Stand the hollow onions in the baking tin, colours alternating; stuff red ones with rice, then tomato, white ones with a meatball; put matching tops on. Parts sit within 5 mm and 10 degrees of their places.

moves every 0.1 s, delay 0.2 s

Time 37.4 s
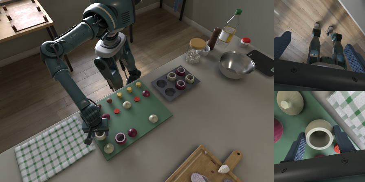C554 R451701330499600500400499493056e410618387 L564632508500600499459499409110e561592583

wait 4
R502485501
R506471504
R517463513500501500500
R529466522500503500500
R539475529500503500500
R543485532500503501500
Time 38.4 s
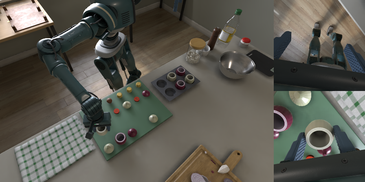C554 R456690333500600500400500494056e408616388 L564632509500600499459499409110e561592583

R545493534501503501500
R546497533501503500500
R547500534500503500500
R546500534500503500500
R546500533500503500500
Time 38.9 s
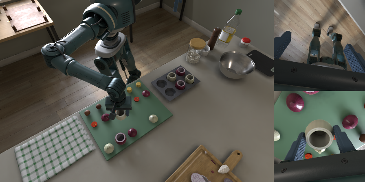C554 R480684349499600500400499500056e413619385 L564632508500600499459499409110e561592583

R546500533500503500500
R547500534500503500500
R547500534500504500500e541521492
R546499533500504500500e544519495
R546499532500503499500
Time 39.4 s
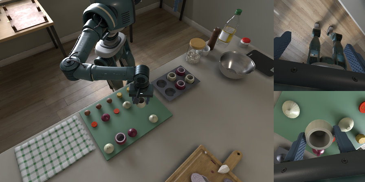C554 R505684366499600500400499506056e429632379 L564632508500600499459499409110e561592583

R547502534500503499500
R547503533500503500500
R546506534500503500500
R545509532500503500500
R542515530500503499500
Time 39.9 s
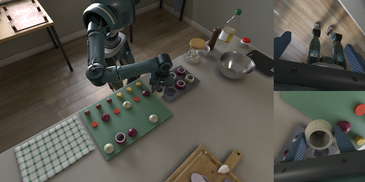C554 R530685383499600500401499513056e454642377 L564632508501600499459499409110e561592583

R535521525500503499500
R523523517500503500500
R512521508500503500500
R504513503
hold
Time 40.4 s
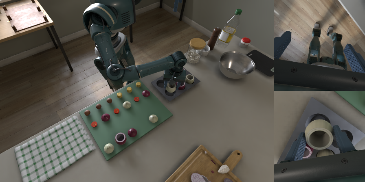C554 R548694396499600500402499518056e474648383 L564632509500600499459499409110e561592583

R500500500
hold
R500501500
R500509499
R499517499
R499519499
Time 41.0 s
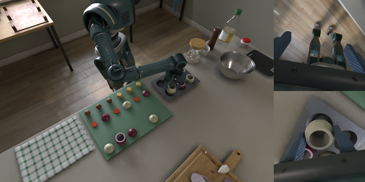C554 R549697396500600500402500519056e475650384 L564632508500600499459499409110e561592583

R500514500
R501507500
R500502500500500500509
R500501500
hold
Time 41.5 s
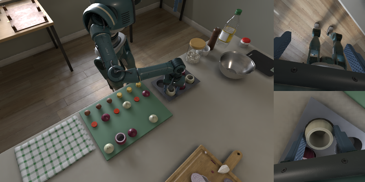C554 R549704396500600500402500519056e475652385 L564632509500600499459499409110e561592583

hold
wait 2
R500487500
R498475497
R487471486500499500500
R475476474500498500505
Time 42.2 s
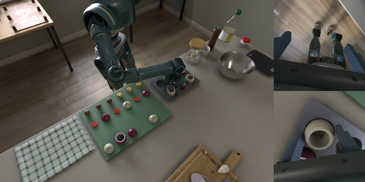C554 R549703396499600500402499519065e475652385 L564632508500600499459499409110e561592583

R467483466500497500500
R464490463500496500500
R463496462500496500500
R464498461500496500500
R463498461500497500500
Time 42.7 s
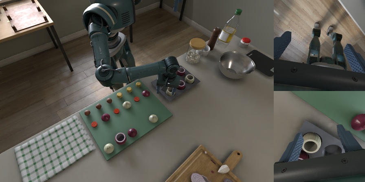C554 R536691383500600500401500515070e461645379 L564632508500600499459499409110e561592583

R463499462500497500500
R464500461500497500500
R464500460500496500500
R463500461500496500500
R463500461500497500500
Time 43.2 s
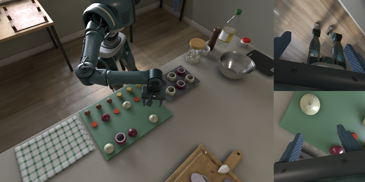C554 R516691363500600500400500509070e442639377 L564632509500600499459499409110e561592583

R464500461500497500500
R464501461500496500500
R464501461500496500500
R464501462500497500500
R467501464500497500500
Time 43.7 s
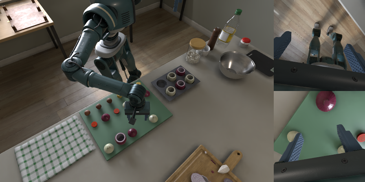C554 R496691343500600500400500502070e429632378 L564632509500600499459499409110e561592583

R470503467499497500500
R476504474499496500500
R484504483500496500500
R492503491500498500500
hold
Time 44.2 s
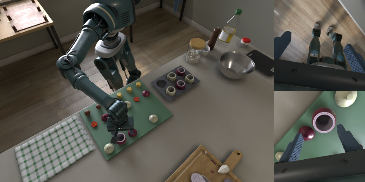C554 R478692326500600500400500495070e426630379 L564632508500600499459499409110e561592583

hold
hold
R500507501
R500515501
R500518501
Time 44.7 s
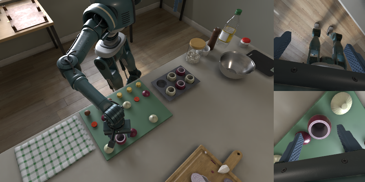C554 R476693324500600500400500494070e426630379 L564632509500600499459499409110e561592583

R500517500
R500514500
R501510500
R501505500
hold
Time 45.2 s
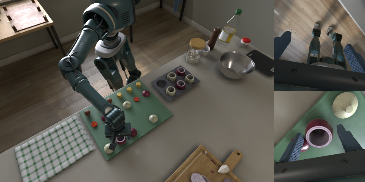C554 R476701324500600500400500494070e427632379 L564632508500600499459499409110e561592583

hold
R500500500500500500484
hold
hold
hold
hold
